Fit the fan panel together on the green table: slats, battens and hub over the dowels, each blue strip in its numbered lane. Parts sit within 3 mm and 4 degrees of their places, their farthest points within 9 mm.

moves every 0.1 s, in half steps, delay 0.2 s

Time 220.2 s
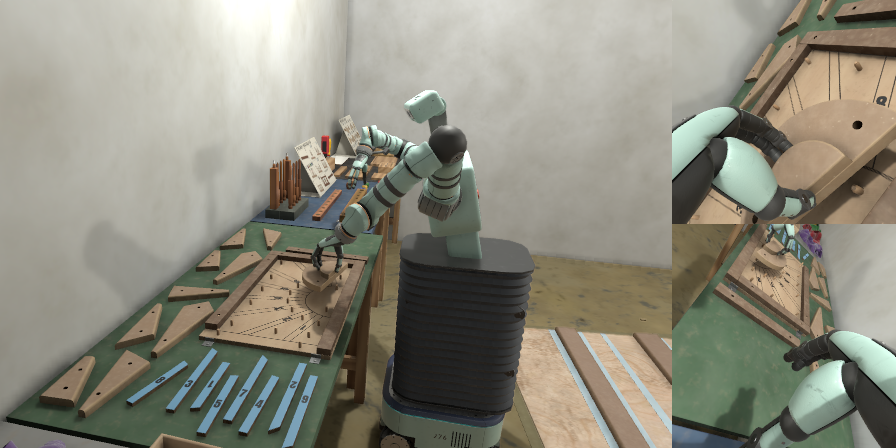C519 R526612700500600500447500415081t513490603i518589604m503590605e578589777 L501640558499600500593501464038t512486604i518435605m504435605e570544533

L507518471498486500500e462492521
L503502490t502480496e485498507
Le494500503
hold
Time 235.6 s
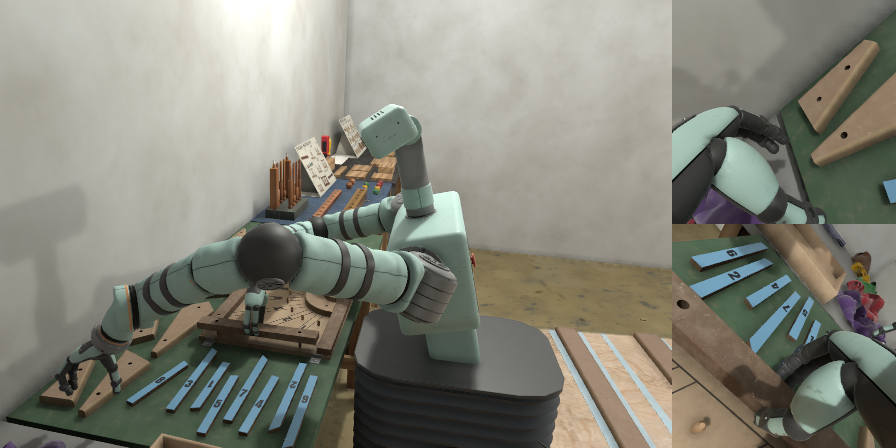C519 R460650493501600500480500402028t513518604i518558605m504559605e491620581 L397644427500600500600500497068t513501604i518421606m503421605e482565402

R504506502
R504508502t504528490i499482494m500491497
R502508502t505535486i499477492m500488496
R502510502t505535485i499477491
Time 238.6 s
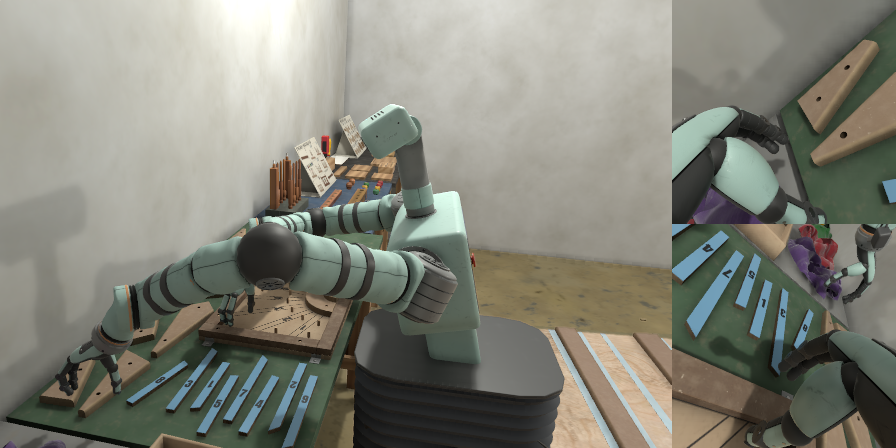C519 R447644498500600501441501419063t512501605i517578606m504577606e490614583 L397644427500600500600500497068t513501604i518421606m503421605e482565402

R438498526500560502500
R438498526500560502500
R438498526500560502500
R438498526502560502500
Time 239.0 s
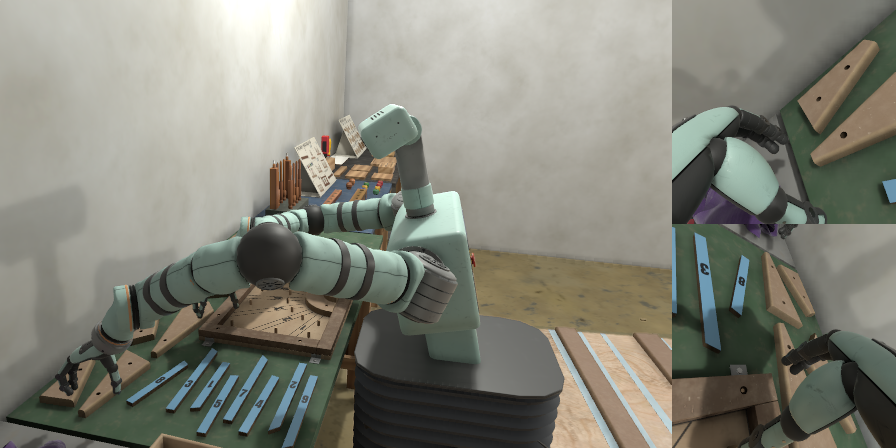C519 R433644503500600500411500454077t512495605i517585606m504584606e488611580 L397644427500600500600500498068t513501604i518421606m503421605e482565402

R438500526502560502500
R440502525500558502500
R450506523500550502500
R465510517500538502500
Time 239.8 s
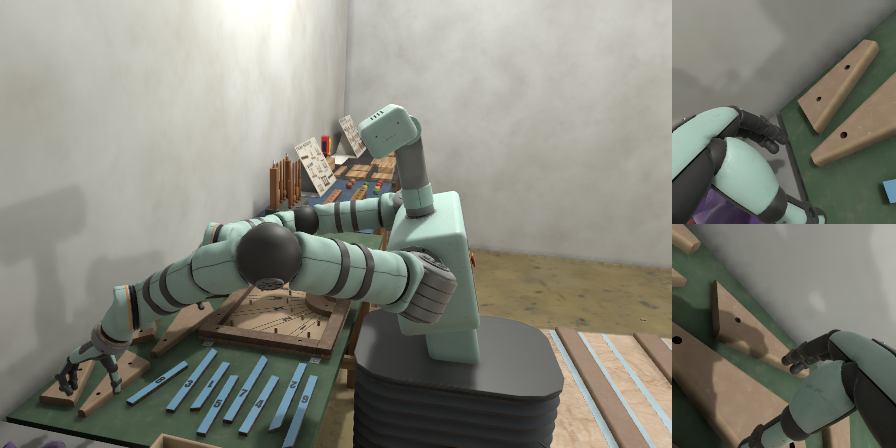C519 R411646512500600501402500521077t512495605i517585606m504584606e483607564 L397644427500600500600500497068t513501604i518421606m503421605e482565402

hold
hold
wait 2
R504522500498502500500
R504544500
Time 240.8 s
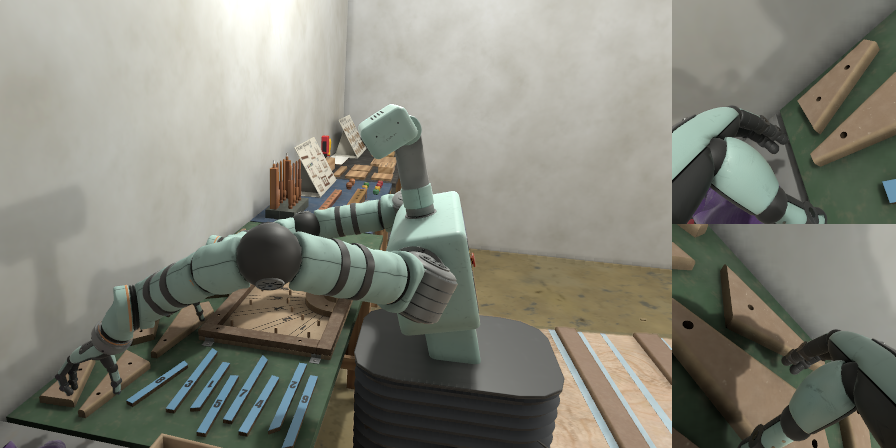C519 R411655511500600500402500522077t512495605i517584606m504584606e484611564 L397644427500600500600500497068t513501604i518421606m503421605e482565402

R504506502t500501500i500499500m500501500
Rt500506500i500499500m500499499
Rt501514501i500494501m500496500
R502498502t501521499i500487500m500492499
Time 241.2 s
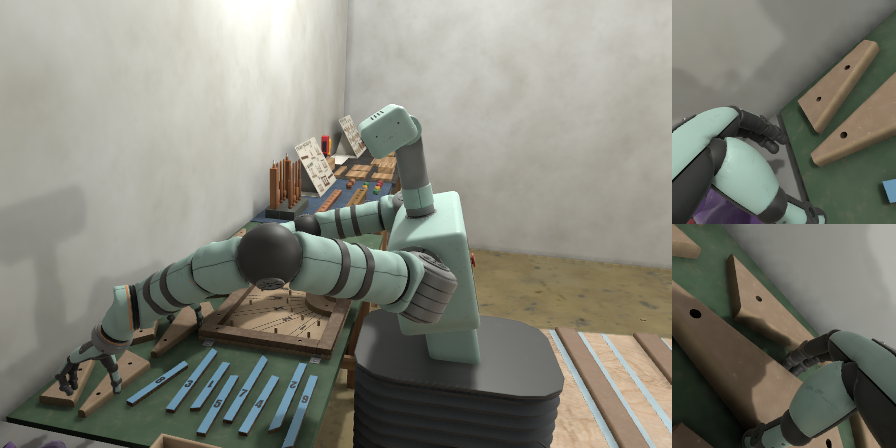C519 R412658511500600500402500521066t513501605i517578606m504580606e484613563 L397644427500600500600500497068t513501604i518421606m503421605e482565402

hold
R504494502m500491500
R502482502t500518499i500489500
R502468502
R509450507500498500500t500519499
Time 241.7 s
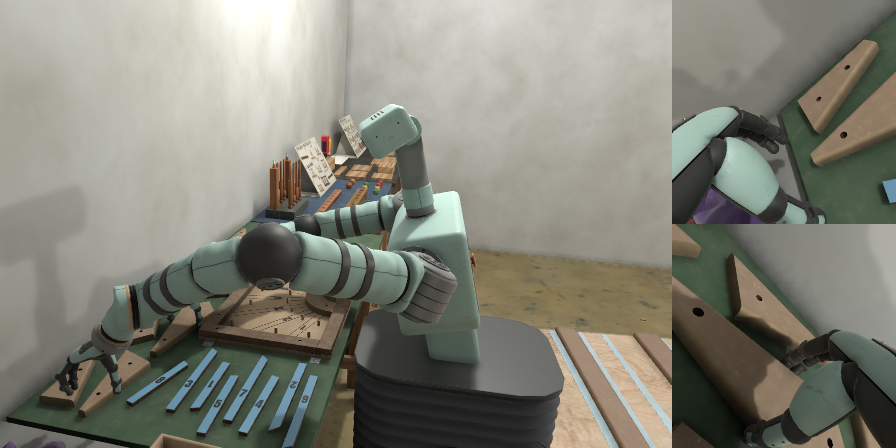C519 R412658511500600500402500521060t513504605i518576606m504579605e484613563 L397644427500600500600500497068t513501604i518421606m503421605e482565402

R518436520500494500500
R534442547500486500500
R553460572500478500500
R564478585500474498500
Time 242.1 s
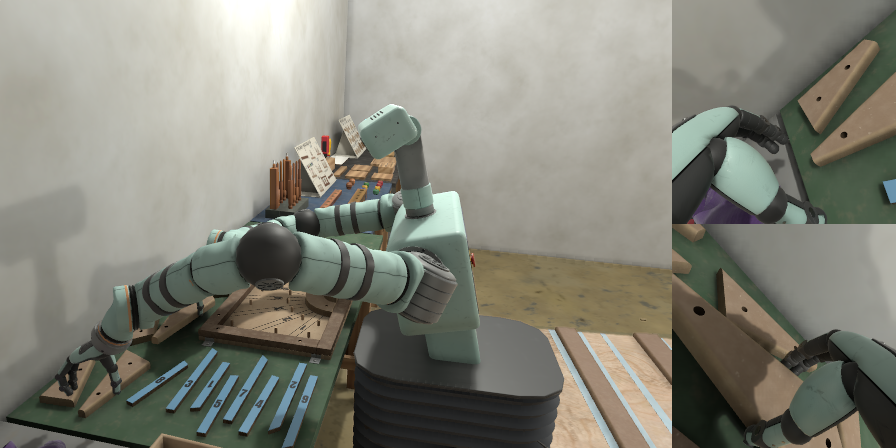C519 R413649513500600500402500519060t513504605i518576606m504578606e484609567 L397644427500600500600500497068t513501604i518421606m503421605e482565402

R568492590500472498500
R568496592500472500500
R568496590500472498500
R568498590500472498500e579490593
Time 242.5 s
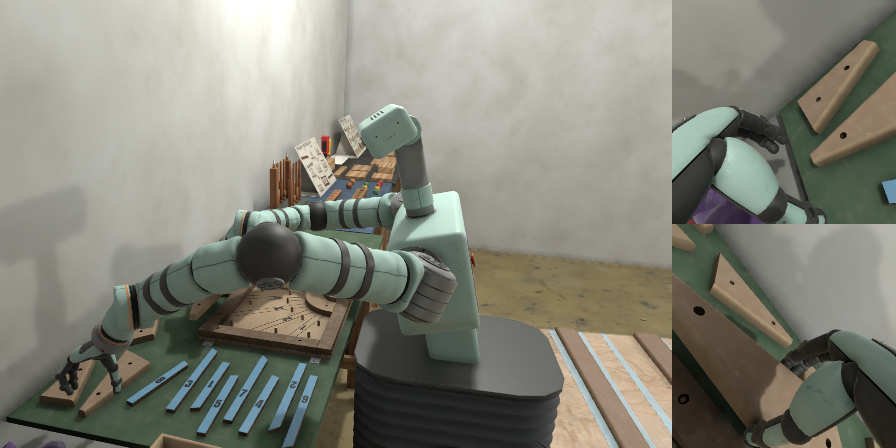C519 R426644530499600500400499501060t513504605i518576606m504578606e493610591 L397644427500600500600500497068t513501604i518421606m503421605e482565402

R568498592500472498500
R568498592500474498500
R566498590500474498500
R566498590502472498500
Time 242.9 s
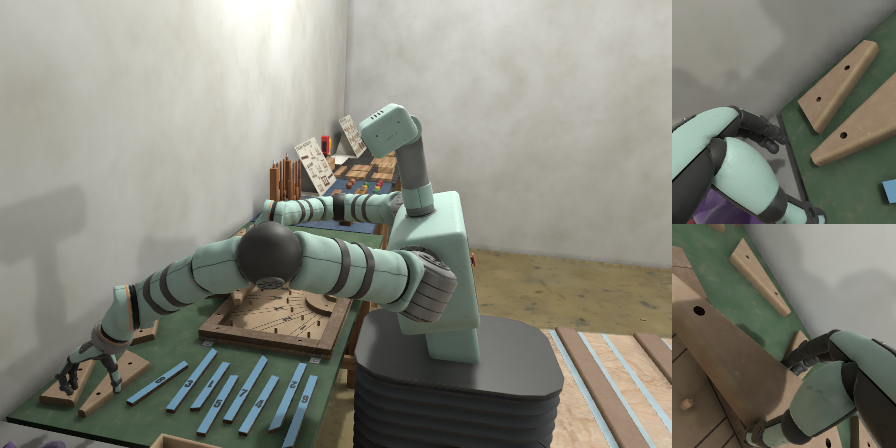C519 R440644550499600500402499479060t513504605i518576606m504578606e511608613 L397644427500600500600500497068t513501604i518421606m503421605e482565402

R568498590500472500500
R566498586500474500500
R562498585500474498500
R559502581500474498500
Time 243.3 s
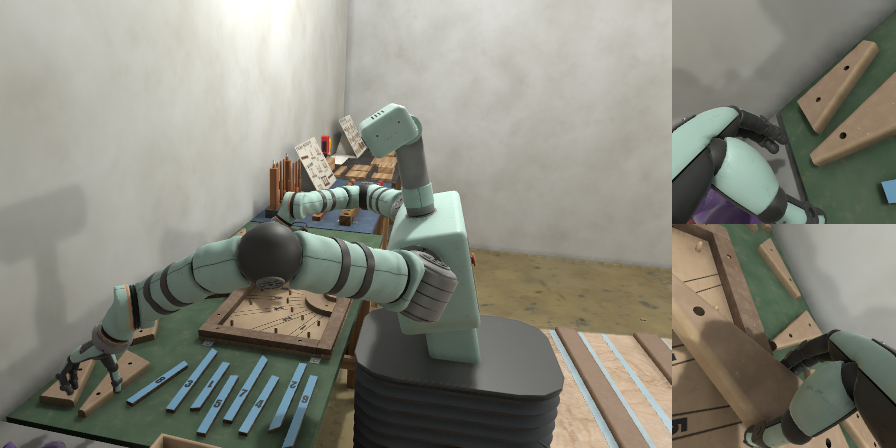C519 R457644572499600500410499457060t513504605i518576606m504578606e539599628 L397644428500600500600500497068t513501604i518421606m503421605e482565403

R555508575500478500500
R544520560500482500500
R532528543502488500500
R518518522502494500500
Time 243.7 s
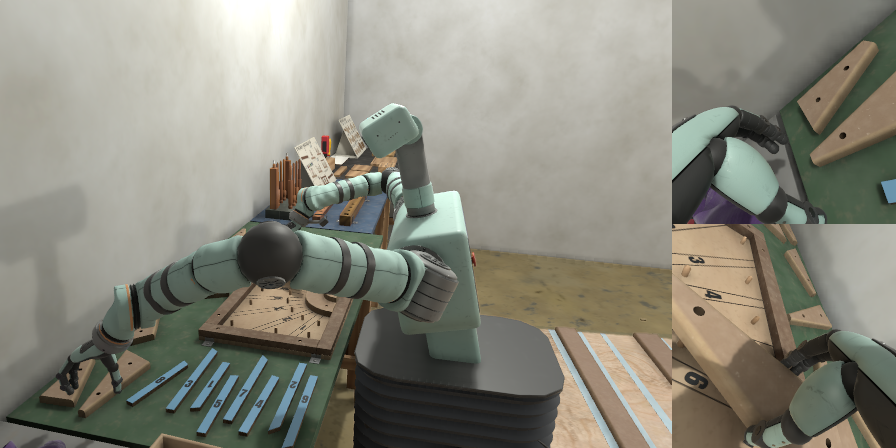C519 R468645587500600499418499443060t513504605i518576606m504578606e553590630 L397644428500600500600500497068t513501604i518421606m503421605e482565403

hold
R502498500
hold
Rt500523498i499486500m500490499
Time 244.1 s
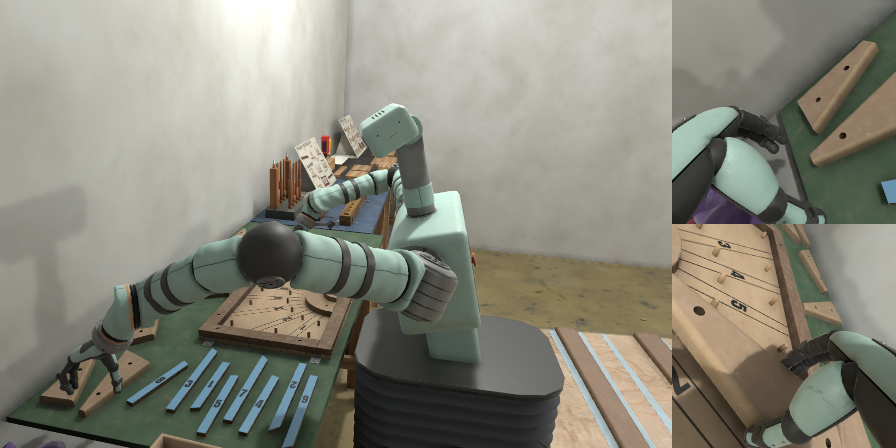C519 R472650593500600500422500438060t513504605i518576606m504578606e557588630 L397644428500600500600500498068t513501604i518421606m503421605e482565403

R504496498502500502500t501534494i499479498m500486498
R506496495504500504500t502535493i499478498
R506500497504500502500t502536492i499477497m500485498
R504504500
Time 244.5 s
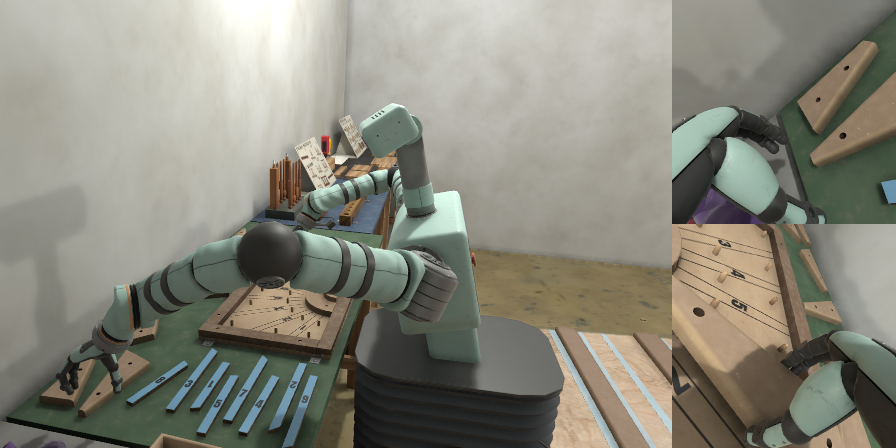C519 R472650593499600501421500438059t512505605i517575606m504578605e557588630 L397644428500600500600500497068t513501604i518421606m503421605e482565403

R502506500
R502506500
R502506500t502533495i500480499m501487499
R502506498t502534494
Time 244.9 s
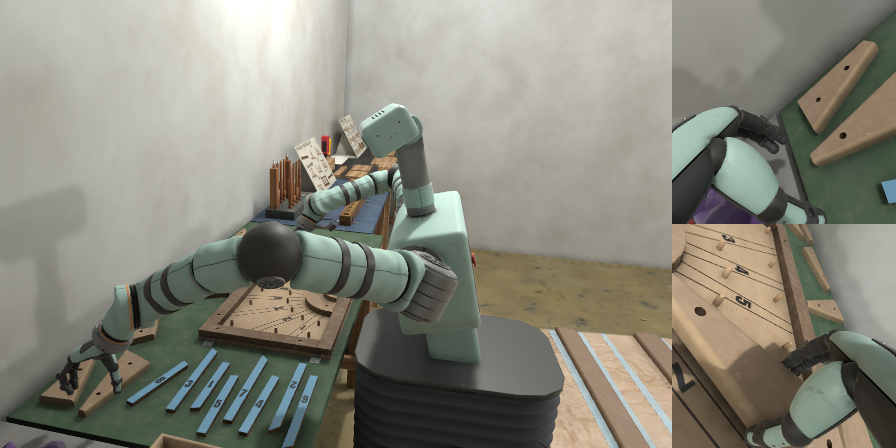C519 R472652593499600502421500438059t513505605i517575606m503578605e557588630 L397644428500600500600500498068t513501604i518421606m503421605e482565403

R502506498t502536493i500478498m501485498
R502508500i500477498
R504508500
R504508500
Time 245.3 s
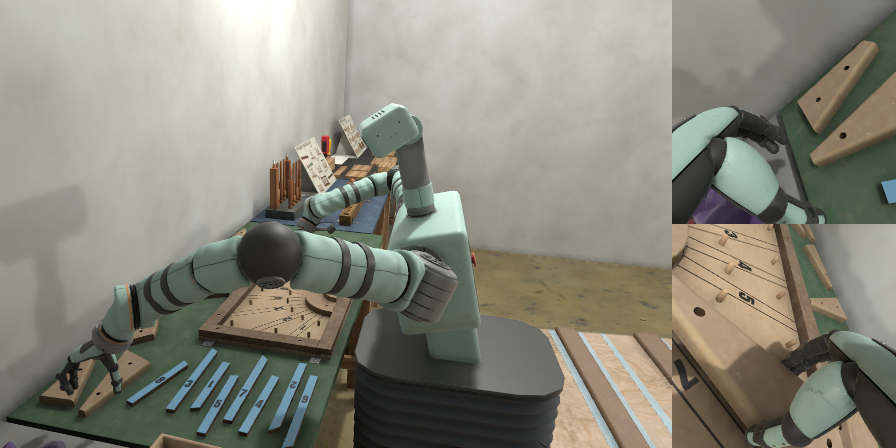C519 R472654593499600502421500438059t512505605i518575606m504578605e556590631 L397644428500600500600500497068t513501604i518421606m503421605e482565403

R502508498
R502508498
R504510500
R502496500500500500500
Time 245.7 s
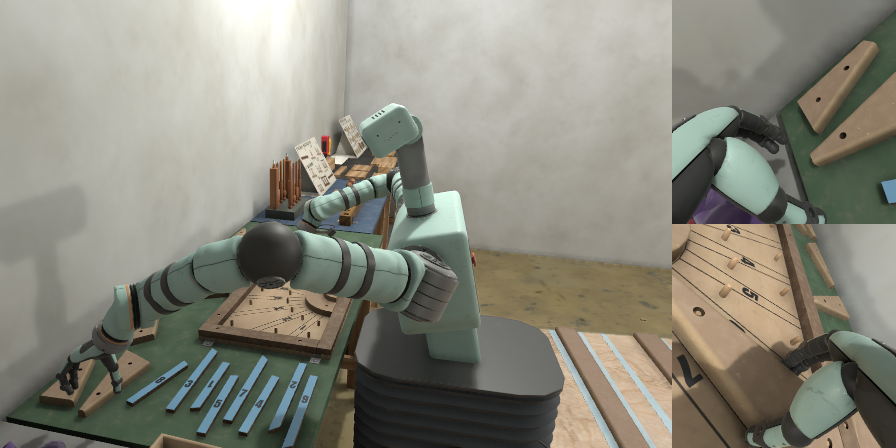C519 R472656593498600502421500438059t512504605i518575606m504577605e556591631 L397644428500600500600500497068t513501604i518421606m503421605e482565403

hold
hold
Rt503537493
hold
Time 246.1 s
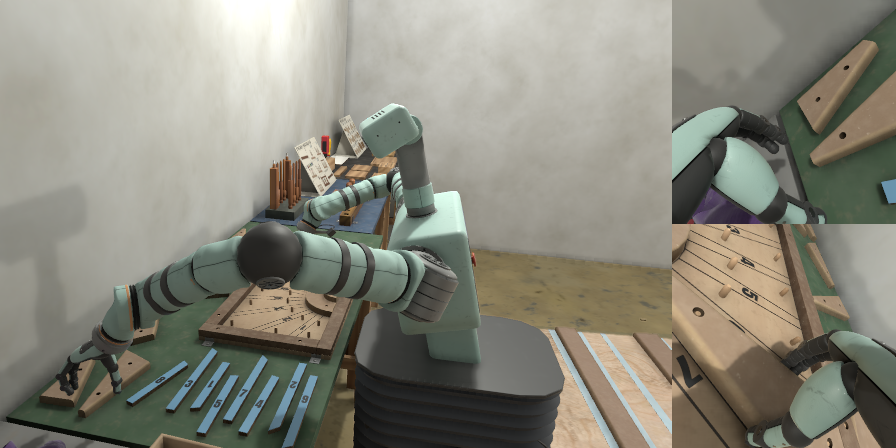C519 R472656593498600502421500438059t512504605i518575606m504578605e556591631 L397644428500600500600500497068t513501604i518421606m503421605e482565403

hold
Rt503533494i499480498m499487499 L514492497t500501500i500499500m500499500
R504496500t501515499i499491500m500494500 L527484492t500503500i500497500m500497500
Rt499500500i500501500m501500500 L541478486
Rt500499500m500501500 L551474483
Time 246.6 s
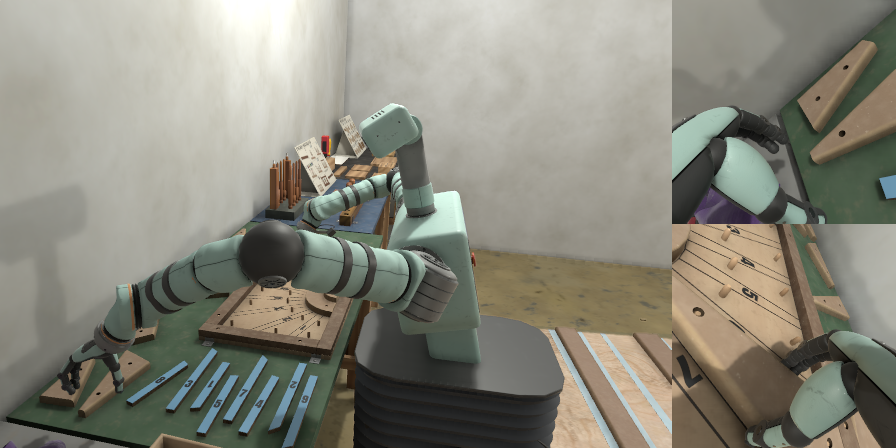C519 R472656593498600502421500438059t512504605i518575606m504578605e556591631 L399643427500600500600500498069t513501604i518420606m503420605e483564402

Rt500499500i500501500m500502500 L557472481
R502492500t500499500i500502500m500502500 L561470481
R496466498500502500500t500497500i500504500m500504500 L559472481
R482440498500508500500t500494500i500505500 L555474481
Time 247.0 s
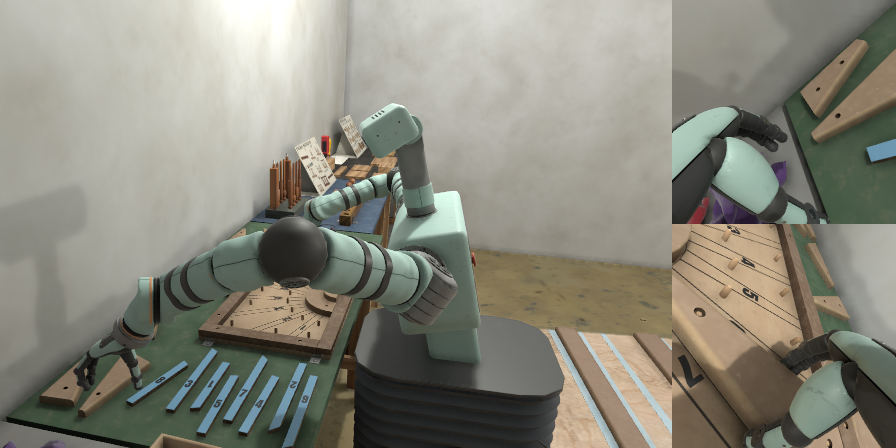C519 R472656593498600502421500438064t512502604i518577606m504580605e557591631 L409638423499600500600501498074t513504604i518418605m503418605e491560393

R449444496500526500500t500493500i500506500m499505500 L547478484
R417464495500544498500i500503500m499502500 L535482489
R401482495500552500500t501498500 L518490494
R393492495498556500500m500499500
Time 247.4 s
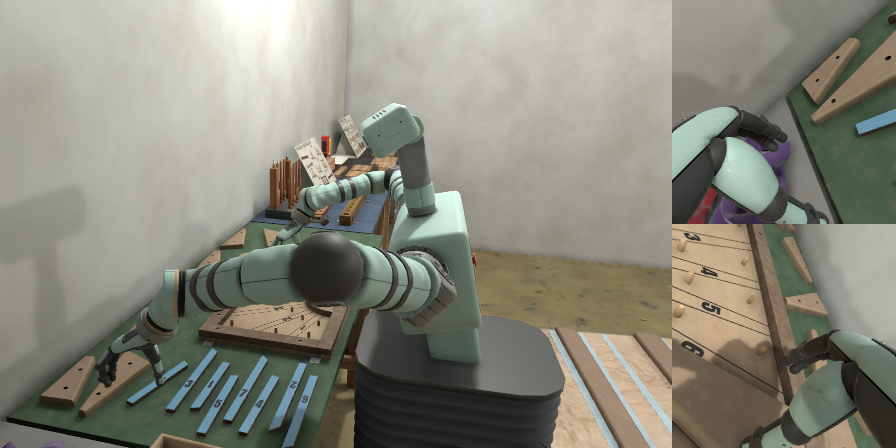C519 R464646592499600502413500450077t512495604i518584606m504585605e553590630 L420633420499600500600501498074t513504604i518418606m503418605e502561382

R391496496498558500500
R387498492500560502500
R385498490500562502500
R389498492500560502500
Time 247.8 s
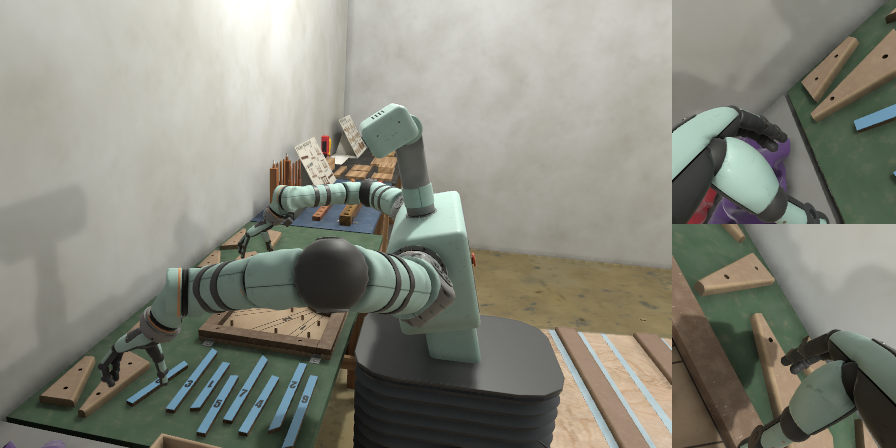C519 R440645591502600500400502490077t513494605i518584606m504584605e533601626 L421632419500600500600500497074t513504604i518418606m503418605e504562380

R407498494502550504500
R431496494502538504500
R464496497502522502500
hold
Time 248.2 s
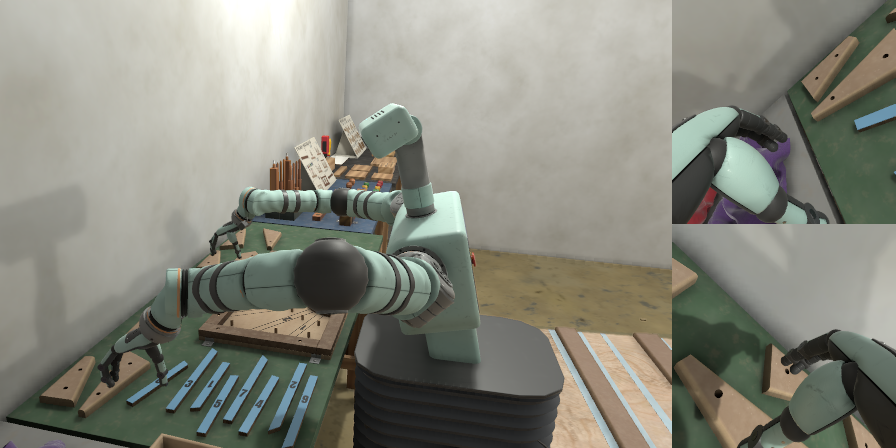C519 R418645590501600500405501531077t513494605i518584606m504584605e511605613 L421632419500600500600500498074t513504604i518418606m503418605e504562380

R502498500500500502500
hold
hold
L501494494
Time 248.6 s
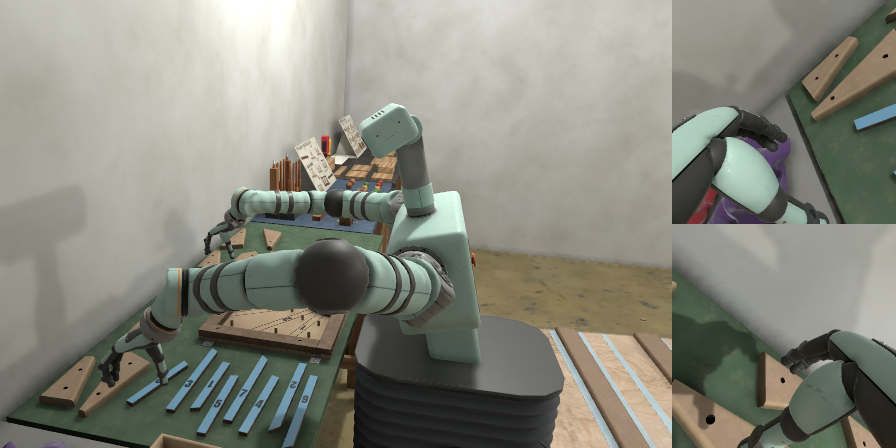C519 R415644590501600500407501536077t513494605i518584606m504584605e506606609 L421632419500600500600500497074t513504604i518418606m503418605e504562380

L498486482498496502500
L495478466499490506500
L493472448499486508500
L492468432499484510500e522514480
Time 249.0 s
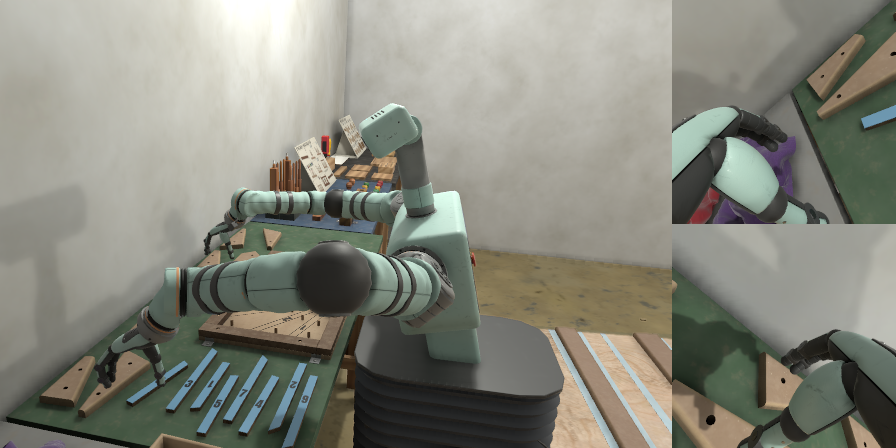C519 R415645590501600500407501536077t513494605i518584606m504584605e506606609 L421631416499600500600501500074t513504604i518418606m503418605e505562379

L493468422499480510500e524516480
L495474418501478508500e524524478
L497484418505476508500e520538476
L497498426507476505500e512546477
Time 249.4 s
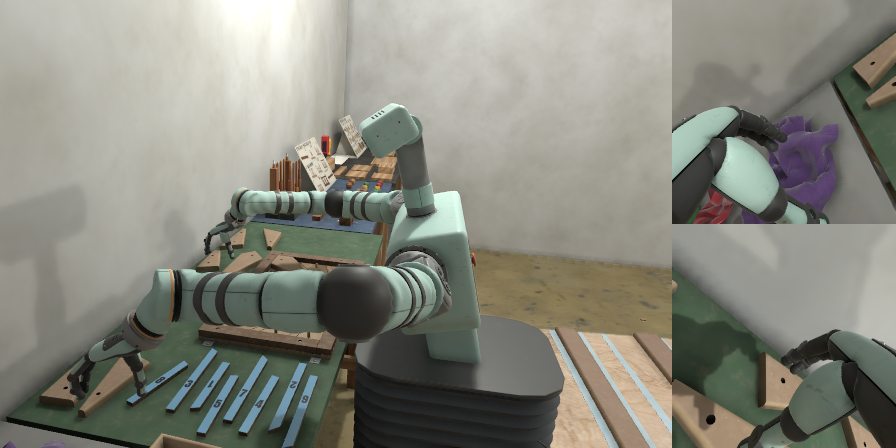C519 R415644590501600500407501536077t513494605i518584606m504584605e506606609 L418624401492600499599508513074t513504604i518418606m503418605e511567374

L495514442508480503500e498558482
L489526467510486499500e485564489
L483538491510490495500e472574497
L474544522510496495500
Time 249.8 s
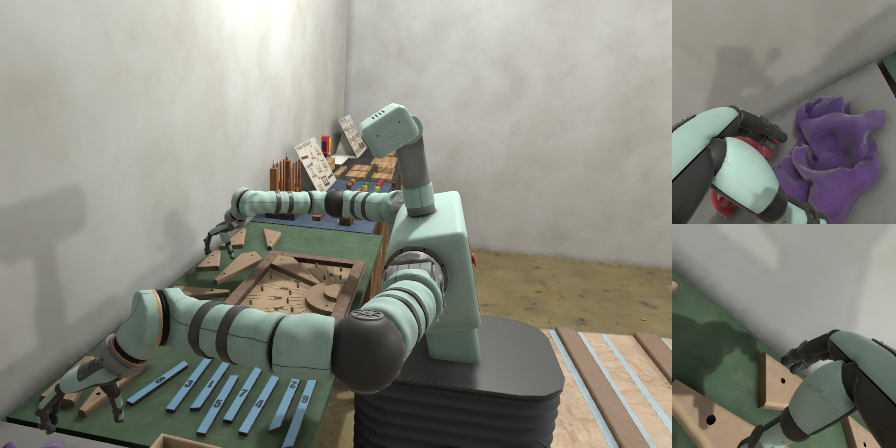C519 R415644590501600500407501536077t513494605i518584606m504584605e506606609 L416626386489599504595509530074t513504604i518418606m503418605e514579368

R502498502 L463544554509504493500
L457538580505510491500e429568532
L453526601501514494500e420552545
L454510613500518496500e418540553
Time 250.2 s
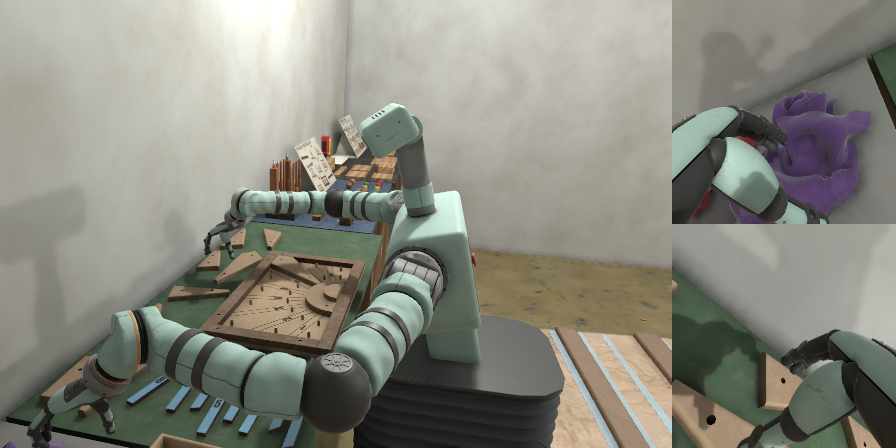C519 R415645590501600500407501536077t513494605i518584606m504584605e506606609 L408637393495599512595501531074t513504604i518418606m503418605e506595369

L458496618496520496500e421526559
L462486614492520499500e423512563
L469476605492520501500e431502562
L478474592490518501500e445494555
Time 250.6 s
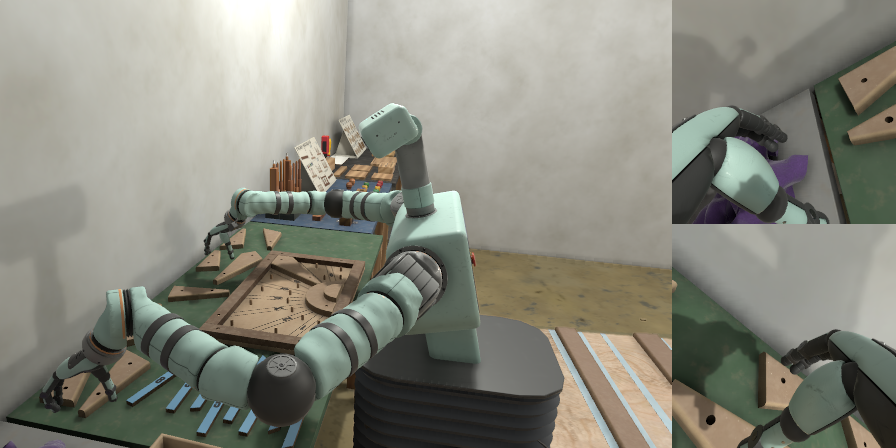C519 R415645590501600500407501536077t513494605i518584606m504584605e506606609 L398640418501600509598498517074t513504604i518418606m503418605e488604380

L485474576490514503500e456490548
L489476557492510503500e467492539
L495482535496508502500
L499492516
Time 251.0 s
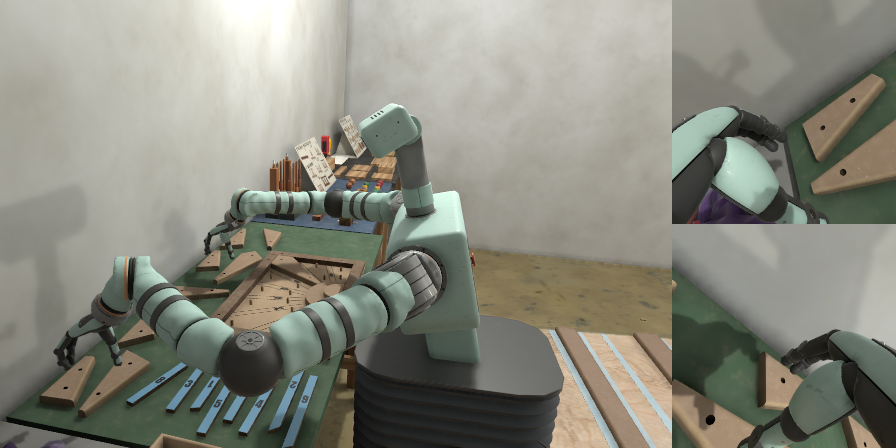C519 R415645590501600500407501536077t513494605i518584606m504584605e506606609 L393635437501600501600499505074t513504604i518418606m503418605e476602392

hold
hold
hold
hold
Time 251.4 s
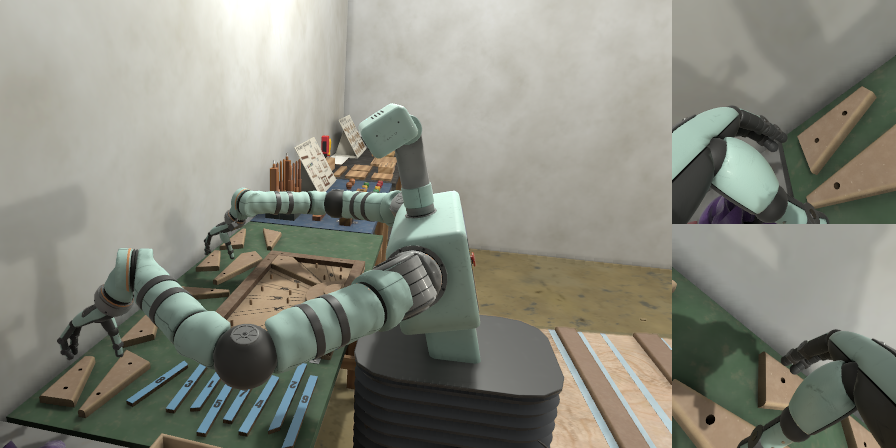C519 R415645590501600500407501536077t513494605i518584606m504584605e506606609 L392634440500600500600500503074t513504604i518418606m503418605e474601395

L502496498
hold
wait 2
L481512512
L456528526
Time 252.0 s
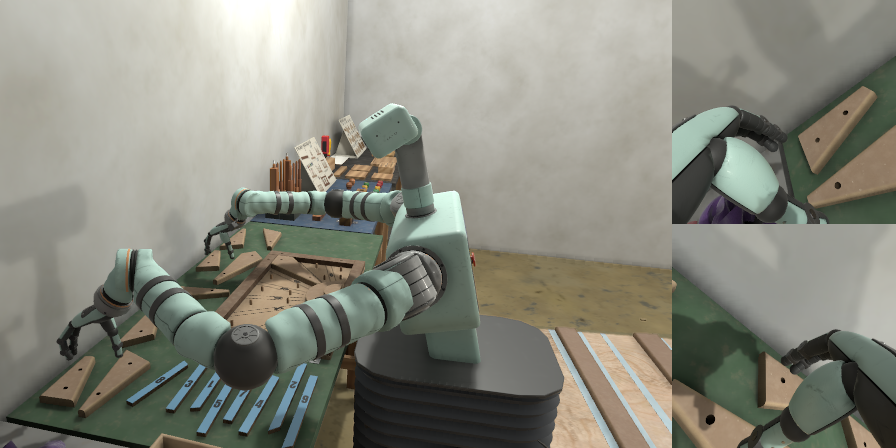C519 R415645590501600500407501536077t513494605i518584606m504584605e506606609 L392634440500600500600500503074t513504604i518418606m503418605e474601394

L439540536498500500500
L435542540
L449534533
L466522523
